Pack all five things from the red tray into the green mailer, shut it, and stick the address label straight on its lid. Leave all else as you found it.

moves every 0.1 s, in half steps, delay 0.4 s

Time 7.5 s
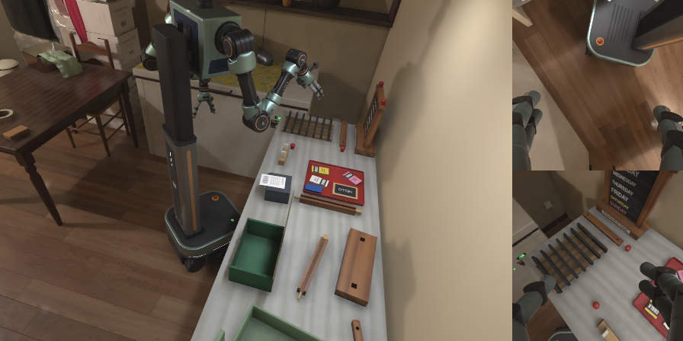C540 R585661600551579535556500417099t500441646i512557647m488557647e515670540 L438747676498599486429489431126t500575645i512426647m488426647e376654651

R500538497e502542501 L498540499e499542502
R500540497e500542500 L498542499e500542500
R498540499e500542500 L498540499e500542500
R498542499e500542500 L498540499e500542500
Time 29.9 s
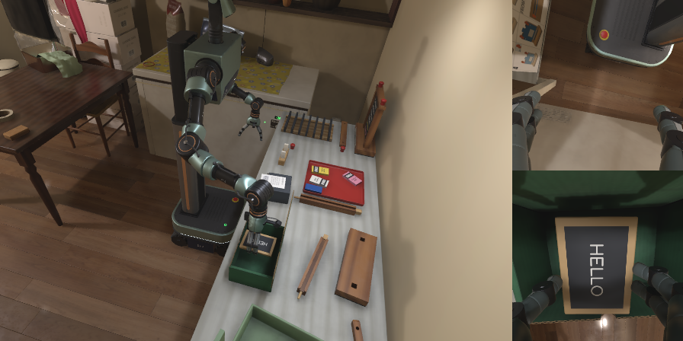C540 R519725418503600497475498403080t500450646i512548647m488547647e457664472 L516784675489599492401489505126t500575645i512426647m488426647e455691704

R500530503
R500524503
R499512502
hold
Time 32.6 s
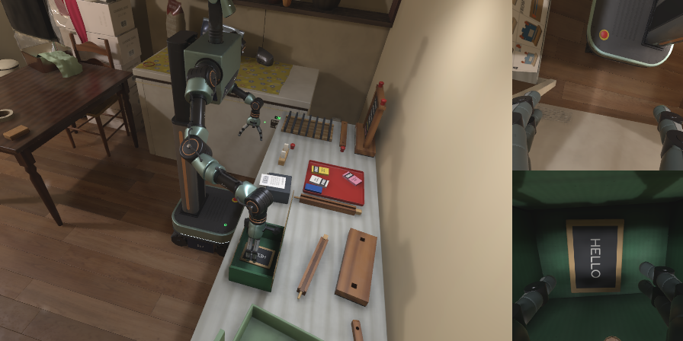C540 R519729418503600497474498404097t500442646i512556647m488556647e459668474 L516784675489599492401489505126t500575645i512426647m488426647e455691704

R527488603493514492500
R527494603496512492500
R529496604496512492500
R530498600494514491500
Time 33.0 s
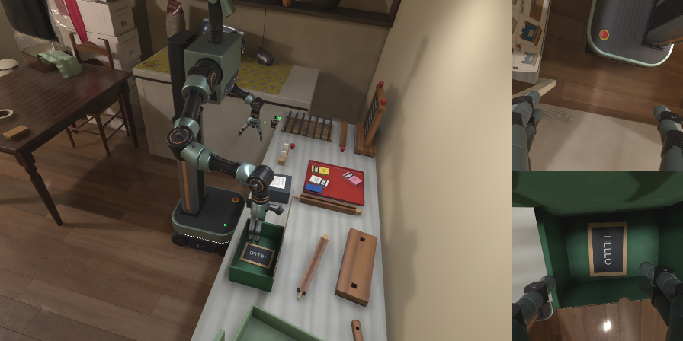C540 R521715428506600493470495405098t500442646i512556647m488557647e449656469 L516784674489599492401489505126t500575645i512426647m488426647e455692704

R528498596494514491500
R524496588495510494500
R519494567496508495500
R512496544496506495500
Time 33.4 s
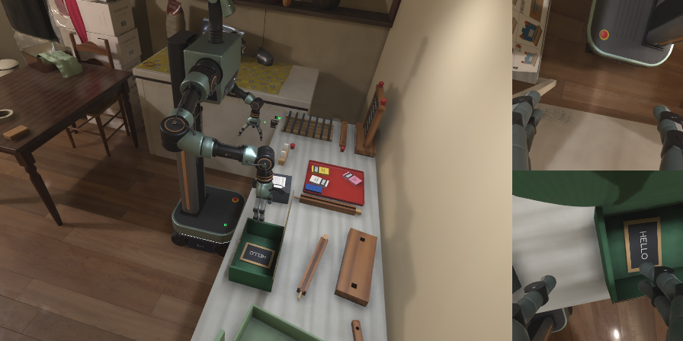C540 R527714450510599488461493408098t500442646i512556647m488557647e444645467 L516784675489599492401489505126t500575645i512426647m488426647e455692704

R504498521
hold
hold
hold
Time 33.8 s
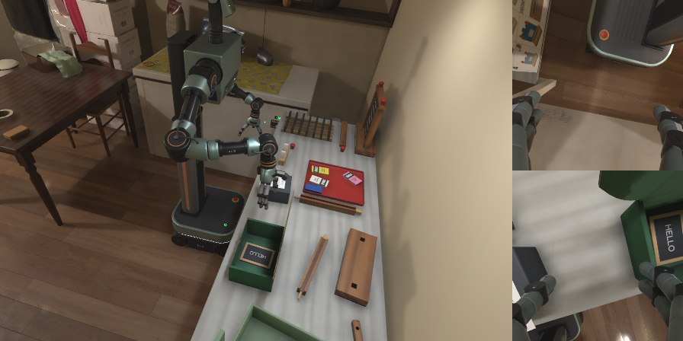C540 R532713466514598484453492412098t500442646i512556647m488557647e445660471 L516784675489599492401489505126t500575645i512426647m488426647e455692704

hold
B500500501
B500502507
B501505519
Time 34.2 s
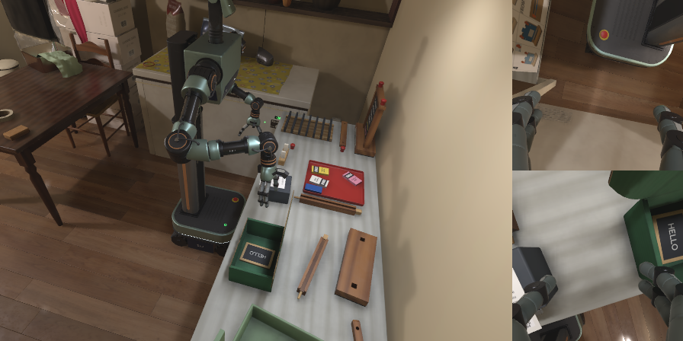C540 R533713467514597483453491412098t500442646i512556647m488557647e445663472 L516784675489599492401489505126t500575645i512426647m488426647e455691704

B502508533
B503511546
B503514558
B503516567
B503517572
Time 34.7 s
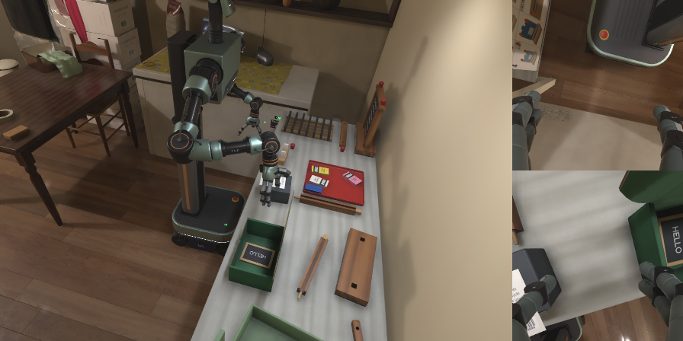C540 R536714470515598483455492411098t500442646i512556647m488557647e449663473 L514783677489599492401489503126t500575645i512426647m488426647e453692705

B503518577
B503518577
B503517573
B503516569
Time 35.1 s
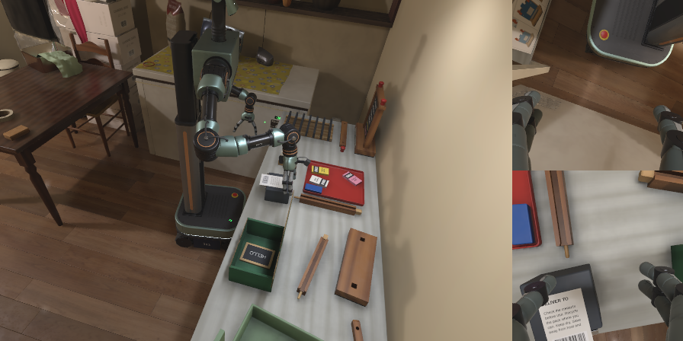C540 R559713490517598486470491405098t500442646i512556647m488557647e473663479 L505784691490599490401489487126t500575645i512426647m488426647e440691709

B502514560
B502512551
B502509540
B502506527
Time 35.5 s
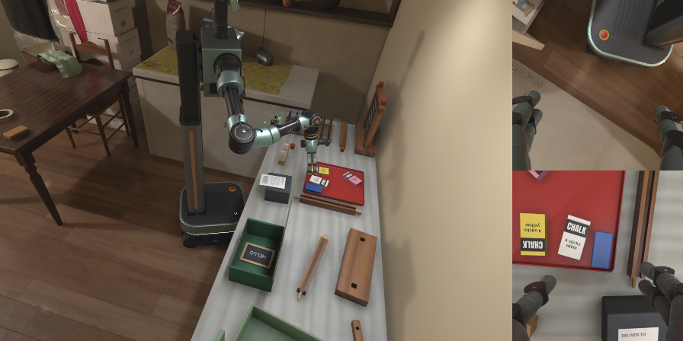C540 R586713524520598490492491401098t500442646i512556647m488557647e504663494 L487784707493599488407489465126t500575645i512426647m488426647e420691710

B501503513
hold
hold
hold
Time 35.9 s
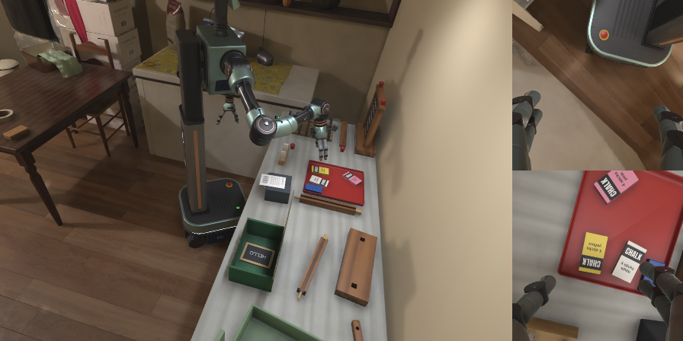C540 R599713551521598493507491401098t500442646i512556647m488557647e523663508 L473784716495599487413489451126t500575645i512426647m488426647e406691709

hold
hold
R519502494496516495500t500504500i500499500m500499500
R544508485494532488500t500512500i500491500m500490500
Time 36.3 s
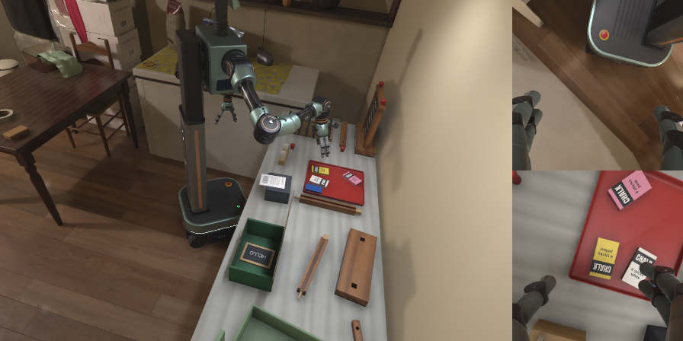C540 R601713554521598494510491401098t500442646i512556647m488557647e525663510 L471784717495599487414489449126t500575645i512426647m488426647e404691708

R559514482492542484500t500513500i500490500m500489500
R564514481490548483500i500490500m500489500
R567514481489552482500i500496500m500496500
R566512482489552482500t500502500i500496500m500496500
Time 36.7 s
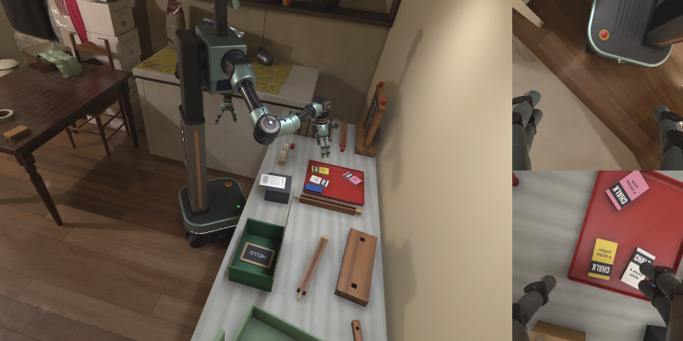C540 R602713554522597492505490401097t500442646i512556647m488556647e526666512 L471784717495599487414489449126t500575645i512426647m488426647e405691708

R564514481490552480500t500493500i500499500m500499500
R566514479488554479500t500499500i500495499m500494499
R567514478487552480500t500502500i500498500m500499500
R568512479489552482500t500505500i500497500m500497500
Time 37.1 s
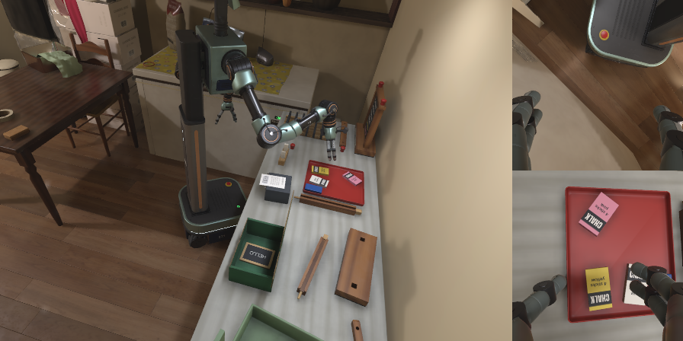C540 R616717549528593478471486405074t500455646i512546647m488545647e531683529 L471784717495599487414489449126t500575645i512426647m488426647e405691708

R562510481490544483500t500502500i500500499m500501500
R549508485492536484500t500501500i500500499
R528504489494522491500i500501500
R509500494496508495500
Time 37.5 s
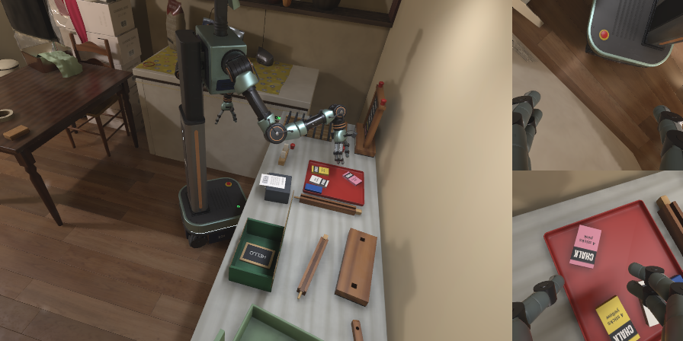C540 R630720545528587460436486424072t500453646i512543647m488542646e540690547 L471784717495599487414489449126t500575645i512426647m488426647e405691708

hold
hold
hold
hold
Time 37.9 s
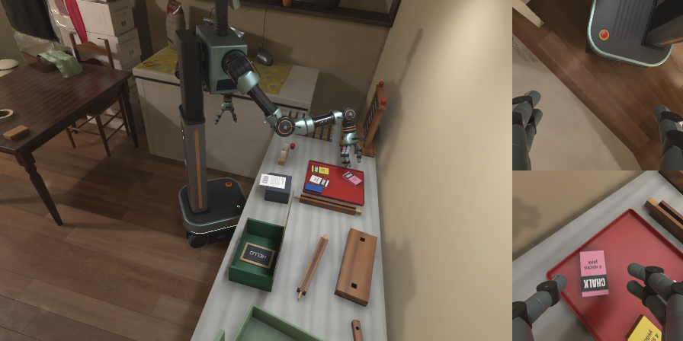C540 R641722541524583449418489444070t500455646i512543646m488542647e549686559 L472784718495599487414489449126t500575645i512426647m488426647e404691708

hold
R497498498
R497498498
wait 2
R506520492
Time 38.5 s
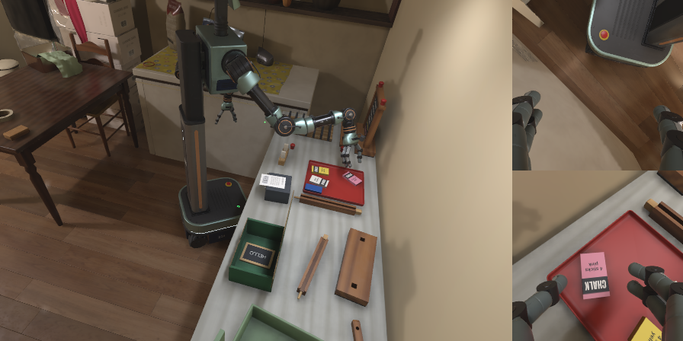C540 R641722541525582448417490445070t500456646i512543647m488543647e549687559 L471784717495599487414489449126t500575645i512426647m488426647e404691708

R512544484
R513558480
R513560480
R509552484
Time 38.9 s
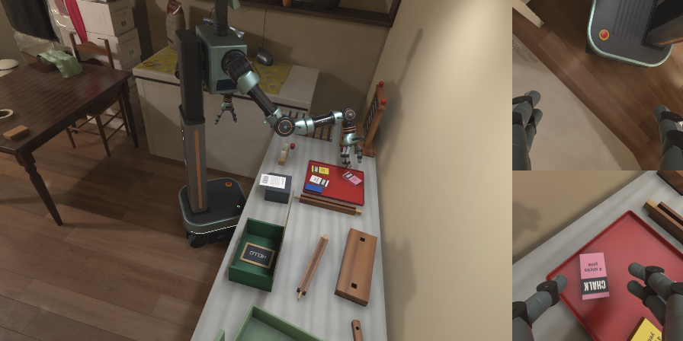C540 R641722541525582448417490445070t500456646i512543647m488543647e549687559 L471784717495599487414489449126t500575645i512426647m488426647e404691708

R504542491500498500500
R500534497
R497526500
hold
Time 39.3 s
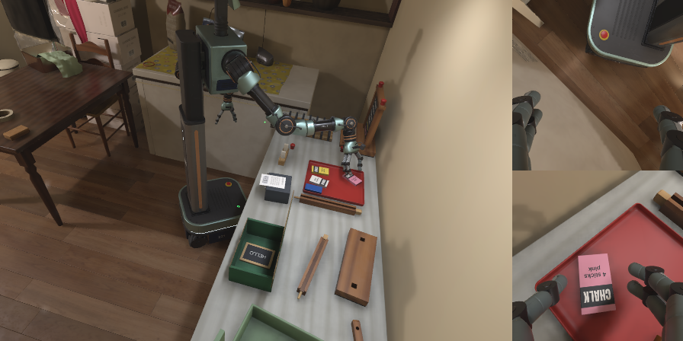C540 R644734537524582448417490445070t500456646i512543647m488543647e550685560 L471784717495599487414489449126t500575645i512426647m488426647e404691708

R497504500
R497504500502500501500
hold
hold
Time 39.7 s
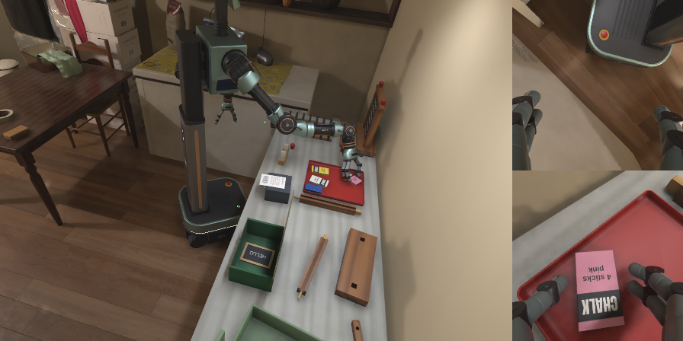C540 R645742536525582449418490444070t500456646i512543647m488543647e551685562 L471784717495599487414489449126t500575645i512426647m488426647e404691708

R497502500t500499500
hold
hold
Rt500508500i500492500m500492500
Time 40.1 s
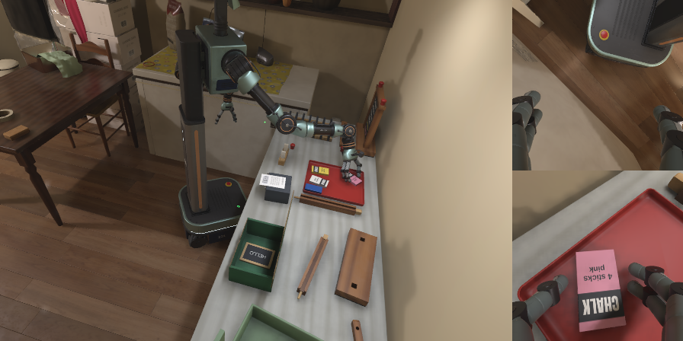C540 R645742536525582449418491444069t500457646i512543647m488543647e551685562 L471784718495599487414489449126t500575645i512426647m488426647e404691708

Rt500512500i500488500m500488500
Rt500512500i500488500m500488500
Rt500512500i500488500m500488500
R497500498t500503500i500498500m500498500
Rt500505499i500497499m500496499
Rt500508498i500496499m500493499
Ri500496499
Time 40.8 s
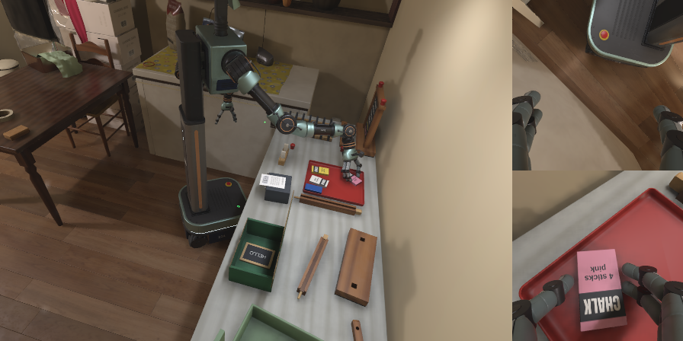C540 R645742536525582449418491444051t500465646i512534647m488534647e551685562 L471784718495599487414489449126t500575645i512426647m488426647e404691708

R496494499t500509498i500495499m500491498
R496484499t500509498i500496499m500490498
R498466499m500489498
R498446499
R494432498
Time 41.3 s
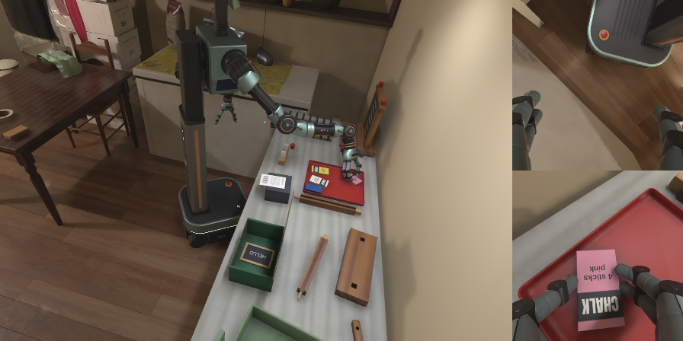C540 R645742536525583449418490444043t500469645i512527646m488532647e551685562 L471784718495599487414489449126t500575645i512426647m488426647e404691708

R487424498500498500500
R468426493500492500500
R443434489500484500500
R421448485500480500500
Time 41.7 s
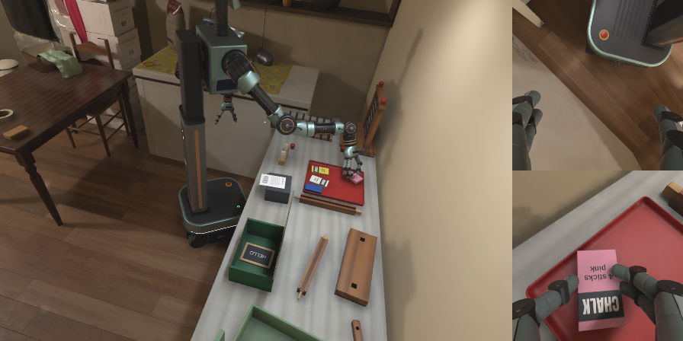C540 R645736536525583449418490444041t500470645i512524645m488532647e551685560 L471784717495599487414489449126t500575645i512426647m488426647e404691708

R409460484500476500500
R415470486500476500500
R433478489500482500500
R458486496502490501500
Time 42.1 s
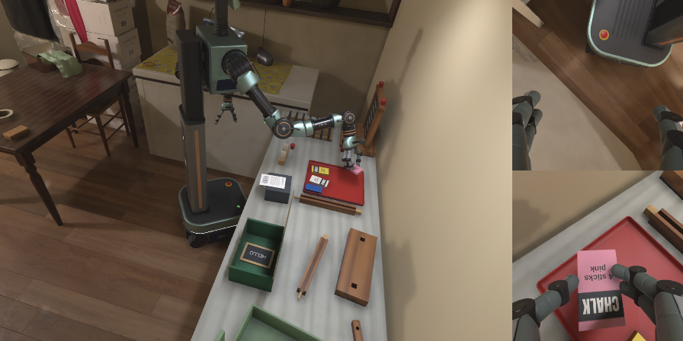C540 R638721535528582451421490439041t500470645i512523645m488532647e545687550 L472784718495599487414489449126t500575645i512426647m488426647e404691708

R480492500
hold
R500498500
hold
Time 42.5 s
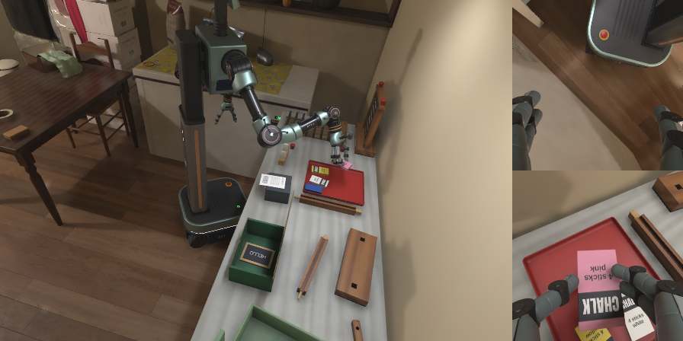C540 R622715532536582455432490427041t500470645i512523645m488532647e530683528 L471783717495599487414489449126t500575645i512426647m488426647e404691708

B498500496
B494500486
B488501471
R494496498500498500500 B482502455
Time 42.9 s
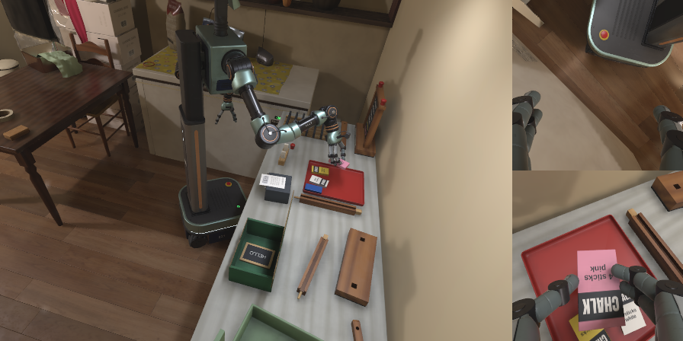C540 R620714533536583457433490426041t500470645i512523645m488532647e528681524 L471784717495599487414489449126t500575645i512426647m488426647e405691708

R492496497 B477503443
B474503435
B472503430
R500498503 B470504426
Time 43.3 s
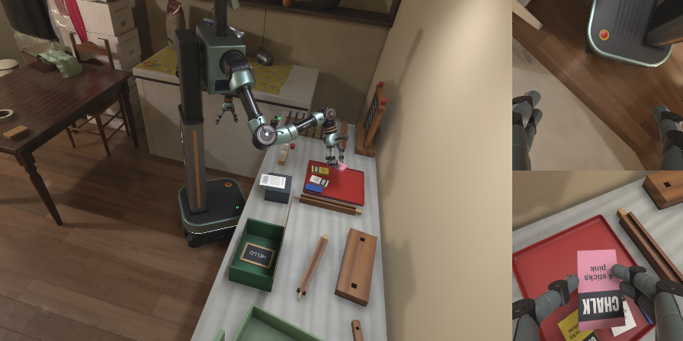C540 R614714525534583455430490429041t500470645i512523645m488532647e522681521 L473784716494599487412489453126t500575645i512426647m488426647e406691710

B472504430
B474504435
B478503443
B483502457
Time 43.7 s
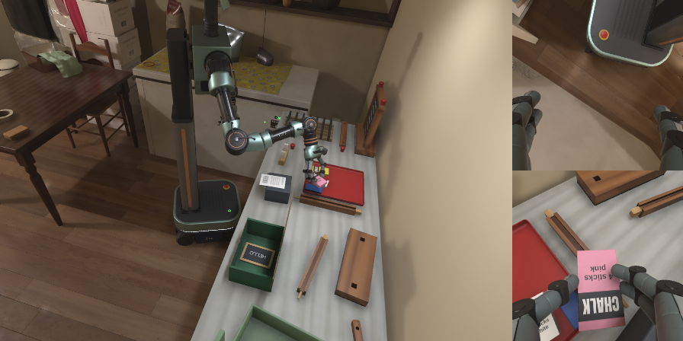C540 R581714495525583450419490443041t500470645i512523645m488532647e490680508 L479783709492599489405489470126t500575645i512426647m488426647e411691715

B489501471
B495500486
hold
hold
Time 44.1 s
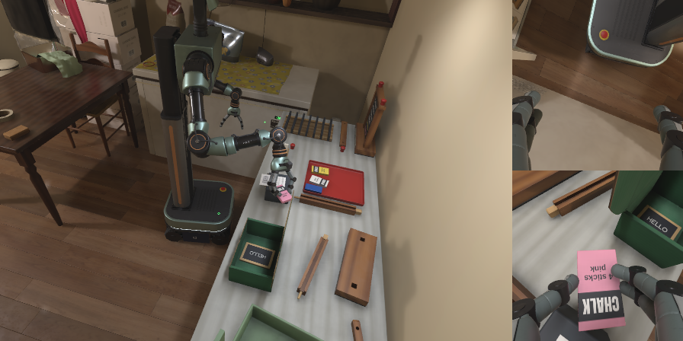C540 R543714472516583446409490459041t500470645i512523645m488532647e456680502 L483783702490599490401489489126t500575645i512426647m488426647e418692721

hold
hold
hold
R492496474
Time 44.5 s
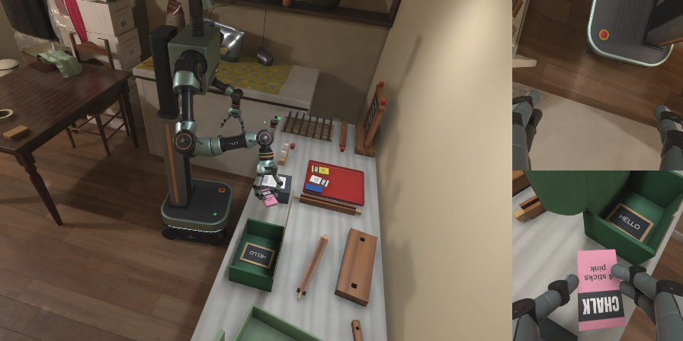C540 R532714467513583445407490464041t500470645i512523645m488532647e447680501 L484783699490599491401489494126t500575645i512426647m488426647e420692722

R489498444
R484500415
R480500400
R478498390
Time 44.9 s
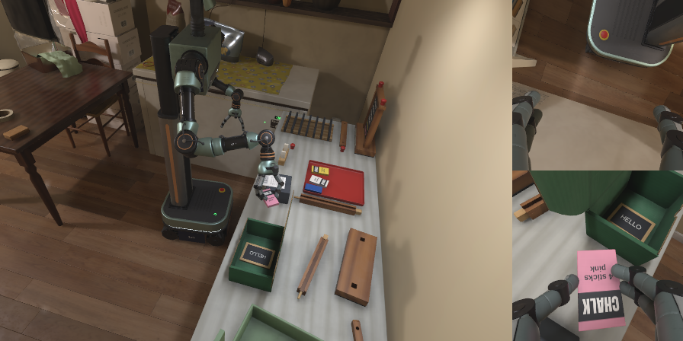C540 R532714467513583445407490464041t500470645i512523645m488532647e447681501 L484784699490599491401489494126t500575645i512426647m488426647e420691722

R478498390498500499500
R480498394
R481498396
R484498415
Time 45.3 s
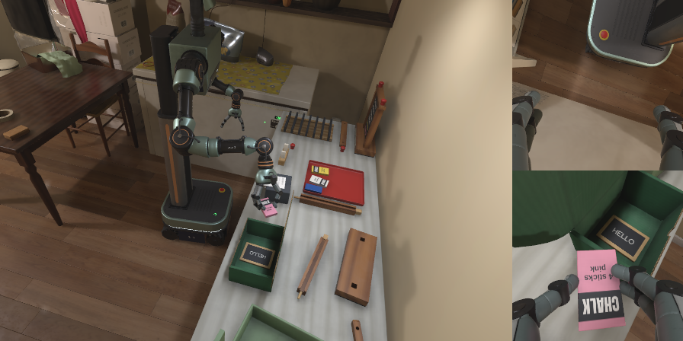C540 R530714451512583445407490464041t500470645i512523645m488532647e444671495 L484784699490599491401489494126t500575645i512426647m488426647e420691722

R487498435
R493498467
hold
hold
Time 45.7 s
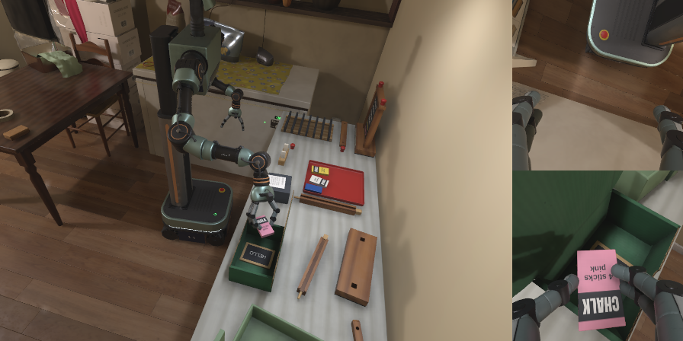C540 R525715428513583445407490464041t500470645i512523645m488532647e445665492 L484784699490599491401489494126t500575645i512426647m488426647e420691722

R498496503
hold
hold
hold
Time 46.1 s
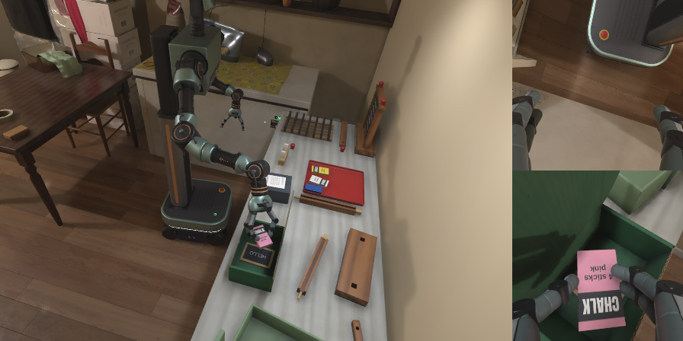C540 R524715419513583445407490464041t500470645i512523645m488532647e448665492 L484783699490599491401489494126t500575645i512426647m488426647e420691722

R499494502
hold
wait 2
R500518500
R501540498
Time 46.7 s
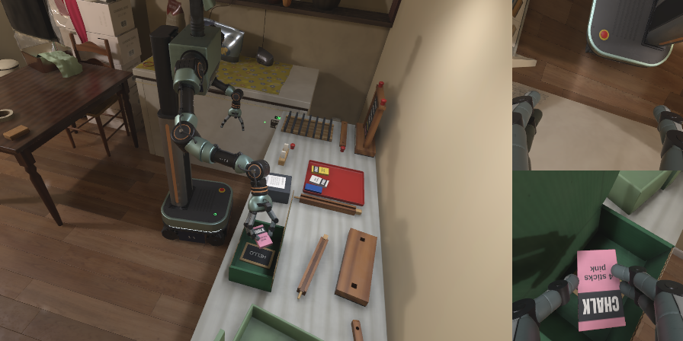C540 R524715419513582445407490464041t500470645i512523645m488532647e448665492 L484784699490599491401489494126t500575645i512426647m488426647e420691722

R504556498
R504558495
R504558495
R504558495
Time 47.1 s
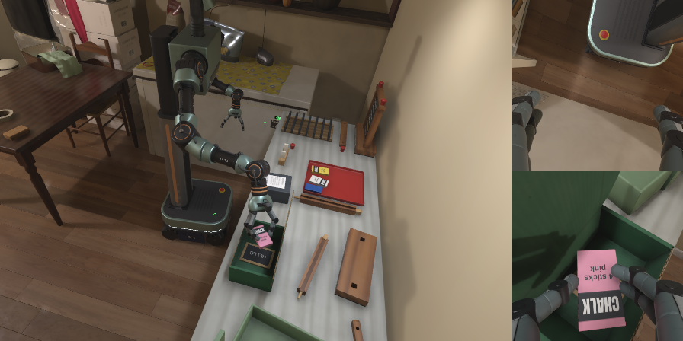C540 R524716419513582445407490464041t500470645i512523645m488532647e448666492 L484783699490599491401489494126t500575645i512426647m488426647e420691722

R502548497
R501536498
R500524497
R498520499
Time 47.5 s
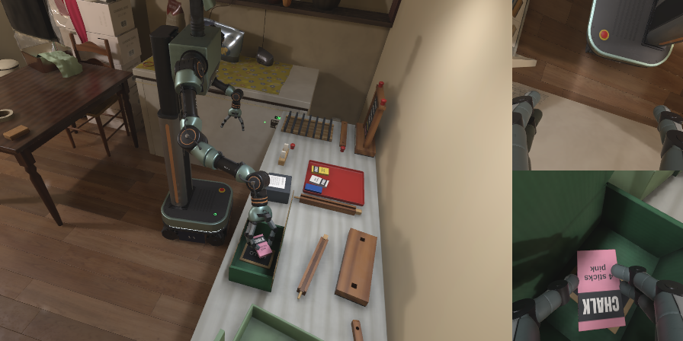C540 R525729417513582445407490464041t500470645i512523645m488532647e454672497 L484784699490599491401489494126t500575645i512426647m488426647e420691722

R499510502
hold
R497496500
hold
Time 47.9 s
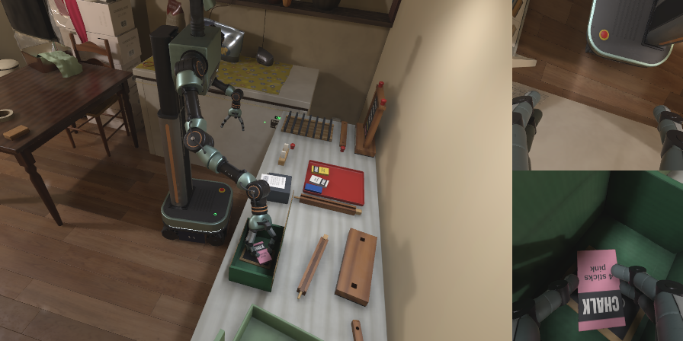C540 R526738416513582445407490464041t500470645i512523645m488532647e459675500 L484784699490599491401489494126t500575645i512426647m488426647e420691722

Rt500506499m500491498
Rt500502500m500497500
Rt500499500i500501500m500501500
Rt500498500i500502500m500502500
Rt500497500i500504500m500503500
Rt500496500i500505500m500504500
Rt500492500i500513501m500507500
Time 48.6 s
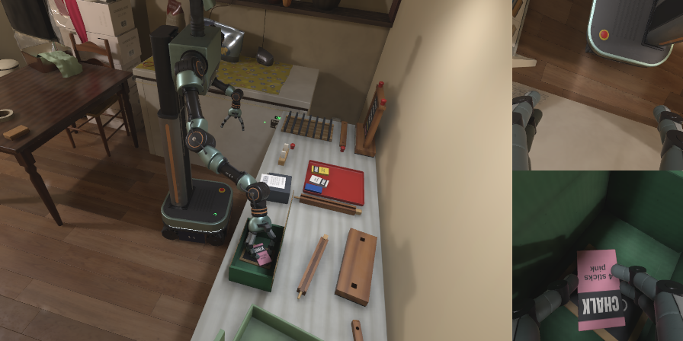C540 R526739416513582445407490464042t500469645i512523645m488533647e460676500 L484784699490599491401489494126t500575645i512426647m488426647e420691722

Ri500512501m500504500
Ri500510501
hold
R498494503
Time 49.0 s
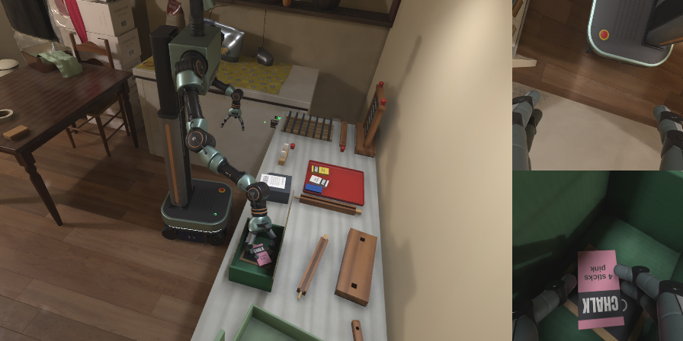C540 R526739416513582445407490464049t500466645i512527645m488536647e460676500 L484784699490599491401489494126t500575645i512426647m488426647e420691722

R496474505
R495446506
R494416511
R494402518
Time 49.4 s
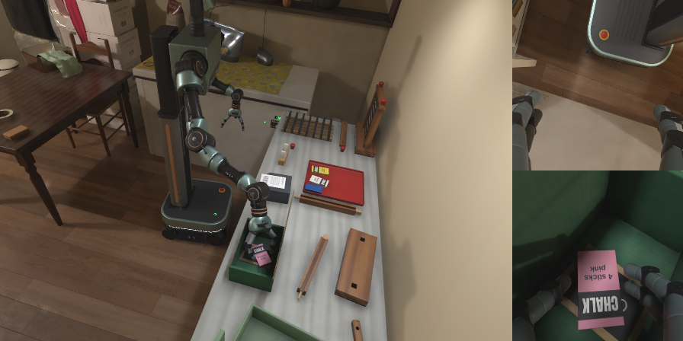C540 R526739416513582445407490464062t500460645i512538646m488539647e460676500 L484784699490599491401489494126t500575645i512426647m488426647e420691722

R498406539500496500500
R503428565500490500500
R511456591500484500500
R515482606500482500500
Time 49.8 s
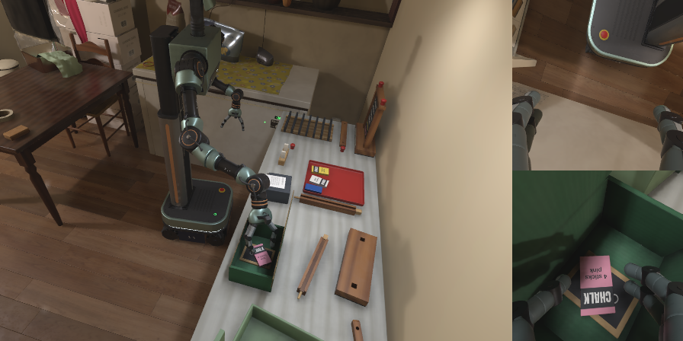C540 R525727418513582444407490464062t500460645i512539646m488539647e454673497 L484784699490599491401489494126t500575645i512426647m488426647e420691722

R517496613502480501500
R520498610502480501500
R524498611502480501500
R529498607501480498500
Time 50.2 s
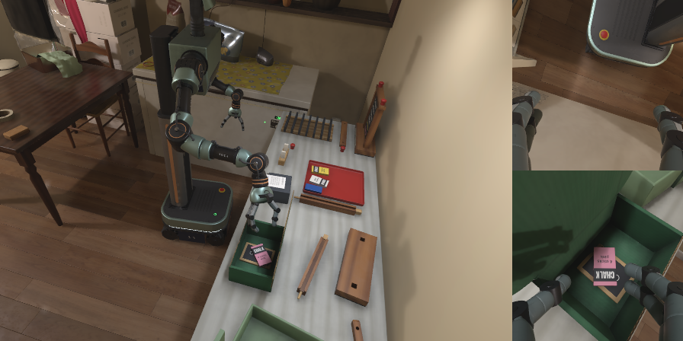C540 R527715433517582445410490457062t500460645i512539646m488539647e443664491 L484784699490599491401489494126t500575645i512426647m488426647e420691722

R536500605501480498500
R541502601500480500500
R551502599500480500500
R555504597500480500500
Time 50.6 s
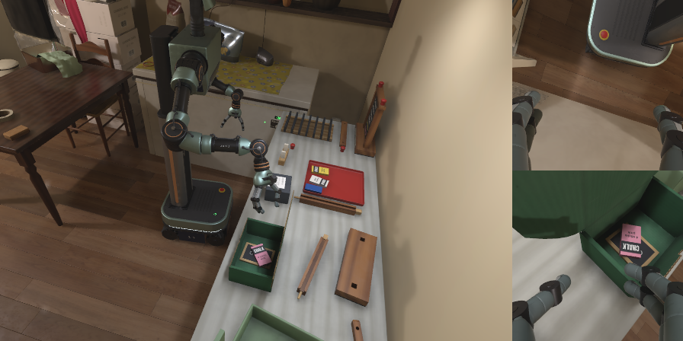C540 R532714456524582448418489444062t500460645i512539646m488539647e438663491 L484784699490599491401489494126t500575645i512426647m488426647e420692722

R560506590500480500500
R564506588500480500500
R568506589500480500500
R567508588500480500500
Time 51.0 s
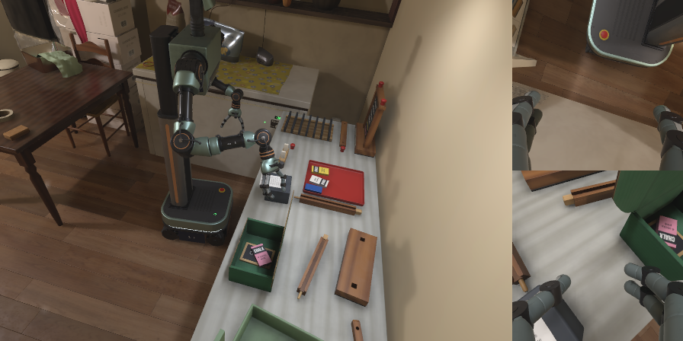C540 R542715477532582453427490433062t500460645i512539646m488539647e443680501 L484783699490599491401489494126t500575645i512426647m488426647e420692722

R566508585500482500500
R568508586500482500500
R568508586500480500500
R567508588501480498500
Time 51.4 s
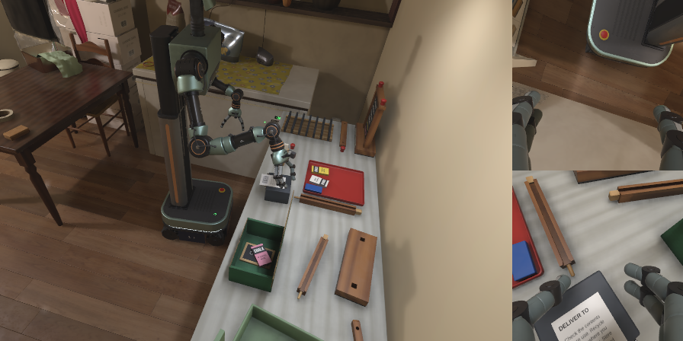C540 R556717496538582458437489423062t500460645i512539646m488539647e457696521 L484784699490599491401489494126t500575645i512426647m488426647e420691722

R568506586501480498500
R566506585500480500500
R566508585500480500500
R566508585500480497500
